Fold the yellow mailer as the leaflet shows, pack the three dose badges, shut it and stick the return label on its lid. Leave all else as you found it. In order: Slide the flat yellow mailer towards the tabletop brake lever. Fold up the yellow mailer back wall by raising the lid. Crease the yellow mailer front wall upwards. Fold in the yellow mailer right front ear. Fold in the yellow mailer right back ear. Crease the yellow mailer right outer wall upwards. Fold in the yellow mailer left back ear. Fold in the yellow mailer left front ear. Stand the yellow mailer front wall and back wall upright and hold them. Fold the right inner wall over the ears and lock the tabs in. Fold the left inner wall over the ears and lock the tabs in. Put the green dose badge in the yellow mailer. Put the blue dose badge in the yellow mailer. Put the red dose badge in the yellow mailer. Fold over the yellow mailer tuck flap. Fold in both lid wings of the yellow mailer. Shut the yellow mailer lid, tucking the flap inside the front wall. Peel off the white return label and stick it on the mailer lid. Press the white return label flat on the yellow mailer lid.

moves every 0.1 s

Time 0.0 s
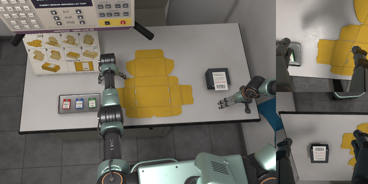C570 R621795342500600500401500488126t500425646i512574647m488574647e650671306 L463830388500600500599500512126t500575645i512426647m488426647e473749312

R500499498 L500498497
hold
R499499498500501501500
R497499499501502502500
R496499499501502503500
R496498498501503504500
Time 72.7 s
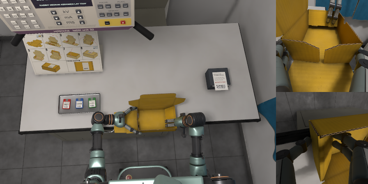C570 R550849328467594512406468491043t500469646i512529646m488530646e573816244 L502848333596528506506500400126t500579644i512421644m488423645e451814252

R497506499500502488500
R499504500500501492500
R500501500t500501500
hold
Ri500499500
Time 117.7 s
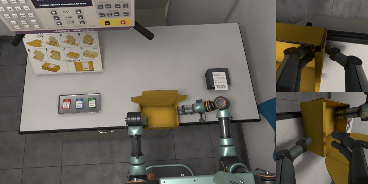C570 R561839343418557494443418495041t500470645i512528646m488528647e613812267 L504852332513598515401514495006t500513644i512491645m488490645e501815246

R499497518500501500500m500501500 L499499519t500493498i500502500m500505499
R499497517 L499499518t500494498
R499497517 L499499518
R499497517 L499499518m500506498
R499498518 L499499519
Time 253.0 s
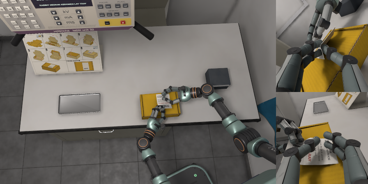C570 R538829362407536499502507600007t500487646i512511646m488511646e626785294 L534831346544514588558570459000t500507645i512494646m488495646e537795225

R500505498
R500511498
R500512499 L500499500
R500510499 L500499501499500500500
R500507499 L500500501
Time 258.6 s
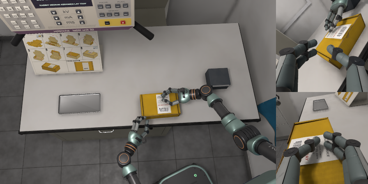C570 R538835362406535500502506600006t500488646i512511646m488511647e625783297 L507823326545516588558569458020t500519645i512482646m488482646e520796207

Rm500510503 L464489492
L477493495
hold
hold
hold
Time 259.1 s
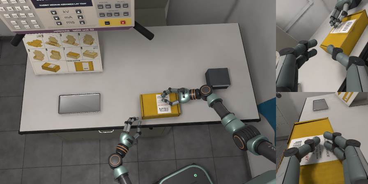C570 R538835362406535499502506600006t500488646i512511646m488511647e625783297 L499821324544515588559570458020t500519645i512482646m488482646e512793206

hold
hold
R500497497
R500491494
R500491481
R502495470500499500500m500495498 L501498498
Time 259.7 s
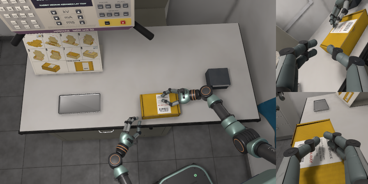C570 R538833359407536499502507600011t500488646i512511646m488520650e627787291 L499821325544516588559569458020t500519645i512482646m488482646e513794206

R502504476m500492497
R501510491m500492497
R501509499
hold
R501495498
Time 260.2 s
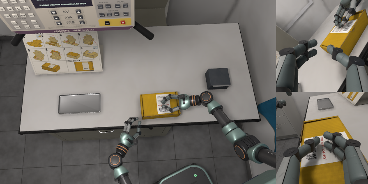C570 R538835353406535499501506600006t500488646i512511646m488511646e627789287 L499821324544516588559569458020t500519645i512482646m488482646e513793206

R502489493
R503489480
R504497469
R503506477
R501511492
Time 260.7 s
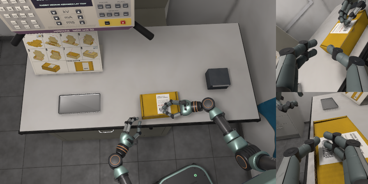C570 R539834344407536499501506600006t500488646i512511646m488511646e629793276 L499820324544515588559570458020t500519645i512482646m488482646e513793206

R501509500500500500500
hold
Rm500502501
hold
Rm500503502
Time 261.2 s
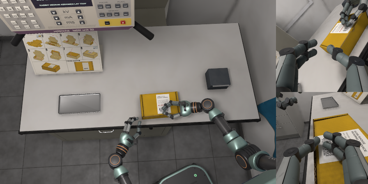C570 R539836344407536499501506600006t500488646i512511646m488509646e629793277 L499821324544515588559569458020t500519645i512482646m488482646e513793206

Rm500504502
R501500500
R500494500
R497488499m500505502
R488489498m500501500
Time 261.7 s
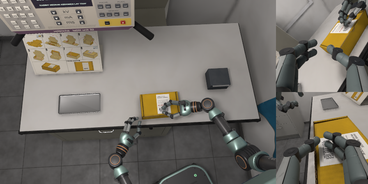C570 R538833344407536499501507600008t500488646i512511646m488513648e629793276 L499821324544516588559569458020t500519645i512482646m488482646e513793206

R481497497m500499499
R486505498
R496512499
R501509499
R502501500
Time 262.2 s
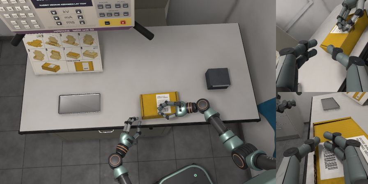C570 R532836343407536499501506600007t500488646i512511646m488511646e625792277 L499821324544516588559570458020t500519645i512482646m488482646e513793206

R502494501
R501488505
R499489518
R498496529
R499505522
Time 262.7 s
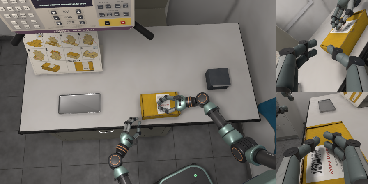C570 R532833352407536499501506600007t500488646i512511646m488511646e624789285 L499821324544516588559569458020t500519645i512482646m488482646e513793206

R500511507
R501508499
R501501498
R501495500
R501489505
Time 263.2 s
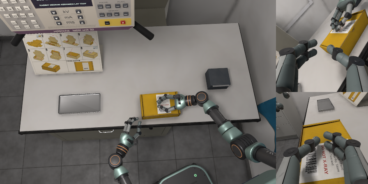C570 R532834353407536499501507600007t500488646i512511646m488511646e623787288 L499821324544515588559569458020t500519645i512482646m488482646e513793206

R499491518
R498497529
R499504522
R501509506 L501499500
R501507498
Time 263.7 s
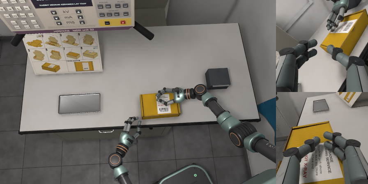C570 R531835362407536499501507600006t500488646i512511646m488511646e620780300 L499821325544516588559569458020t500519645i512482646m488482646e513793206

R502501497
R504496498
R507490499
R513489501
R521493500
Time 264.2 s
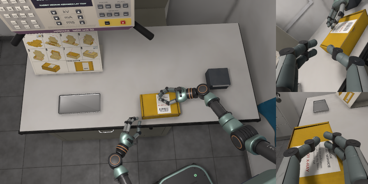C570 R535832363407536499501506600007t500488646i512511646m488512647e623783297 L499821325544516588559569458020t500519645i512482646m488482646e513793206

R527497501
R527501501
R517507501
R506511500
R501508500
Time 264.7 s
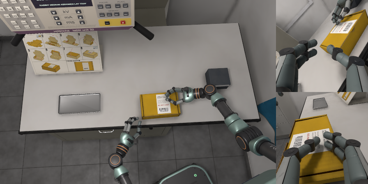C570 R543835363407536499501506600006t500488646i512511646m488511646e629785296 L499821324544516588559569458020t500519645i512482646m488482646e513793206

R500501499
R501496496
R501490492
R502490480
R504497470
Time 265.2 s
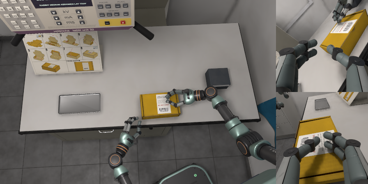C570 R544833358407536499501507600007t500488646i512511646m488511646e631788291 L499821325544516588559569458020t500519645i512482646m488482646e513793206

R503506477
R501510491
R500508499
R500502500
R501495497
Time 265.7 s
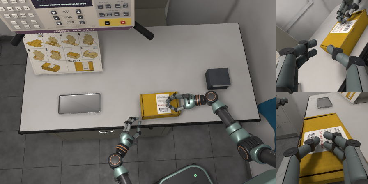C570 R544835354407536499501506600006t500488646i512511646m488510646e632791286 L499821324544516588559569458020t500519645i512482646m488482646e513793206

R502489493
R502489480
R504496470
R503506477
R501512491
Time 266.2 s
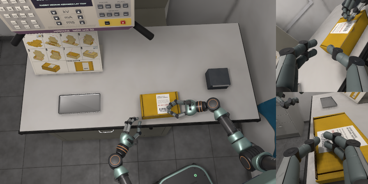C570 R545835344407536499501506600007t500488646i512511646m488511646e634795275 L499820324544515588559570458020t500519645i512482646m488482646e513793206

R500510499
hold
hold
hold
R503490499t500496500i500504501m500507502
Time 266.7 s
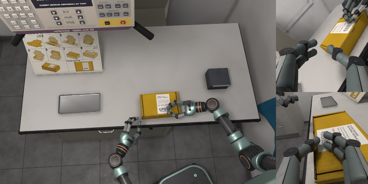C570 R545836344407536499501506600006t500487646i512511646m488510646e634794276 L499821324544515588559569458020t500519645i512482646m488482646e513793206

R505479499t500487499i500513500m500517501
R512474498t500484499i500516500m500518500
R521475495t500488500m500512500
R531478493
R537481491m500501500
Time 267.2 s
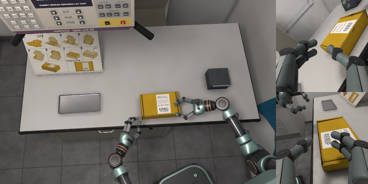C570 R556823342407536499502506600039t500472645i512527646m488528647e642796271 L499821324544515588559569458020t500519645i512482646m488482646e513793206

R538483490
R539483490
R539483491
R535485492
R522490494
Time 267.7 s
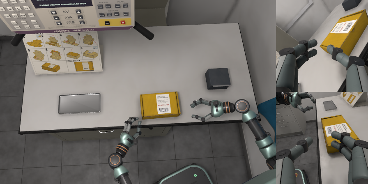C570 R576815337407536499501506600039t500471646i512528646m488528647e665795267 L499821324544516588559570458020t500519645i512482646m488482646e513793206

hold
R500499499
hold
hold
hold
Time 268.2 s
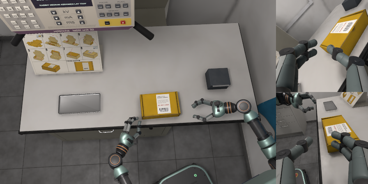C570 R576815337407536499501507600039t500471646i512528646m488528647e667794267 L499821325544516588559569458020t500519645i512482646m488482646e513793206

hold
hold
hold
hold
hold
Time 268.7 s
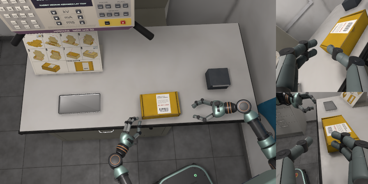C570 R576815337407536499501507600039t500471646i512528646m488528647e667794267 L499821324544516588559569458020t500519645i512482646m488482646e513793206

hold
hold
hold
hold
hold
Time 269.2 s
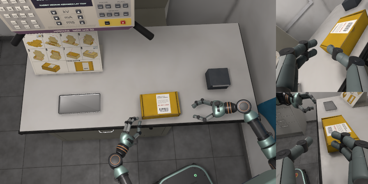C570 R576815337407536499501507600039t500471646i512528646m488528647e667794267 L499821324544516588559569458020t500519645i512482646m488482646e513793206

done
